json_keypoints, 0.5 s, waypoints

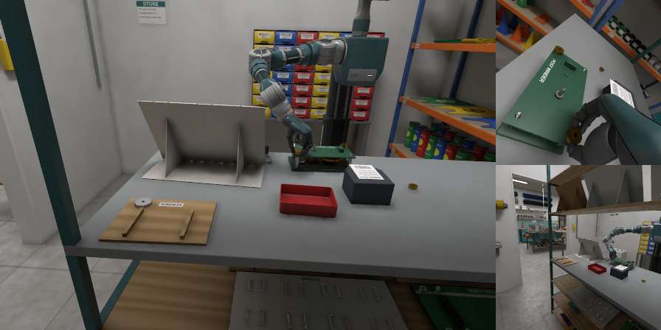R 509 -355 84, 0 -1 -100, 24 97 -1, 19, tips 14 29 124, 24 64 126, 6 63 124, -10 41 58, -21 41 53. Base. Camera 1528 -601 455, -92 5 -39, 5 100 2
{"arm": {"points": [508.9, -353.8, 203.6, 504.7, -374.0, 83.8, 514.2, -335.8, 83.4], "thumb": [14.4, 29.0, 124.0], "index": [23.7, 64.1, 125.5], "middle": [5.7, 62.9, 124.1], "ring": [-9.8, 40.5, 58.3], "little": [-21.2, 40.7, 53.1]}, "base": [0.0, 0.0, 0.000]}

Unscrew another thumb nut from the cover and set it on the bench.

{"arm": {"points": [508.3, -351.4, 202.8, 519.1, -361.1, 83.0, 498.5, -344.2, 82.7], "thumb": [15.2, 33.7, 122.6], "index": [22.7, 60.1, 124.5], "middle": [5.8, 63.9, 125.1], "ring": [-9.8, 42.9, 56.4], "little": [-21.5, 41.5, 52.4]}}
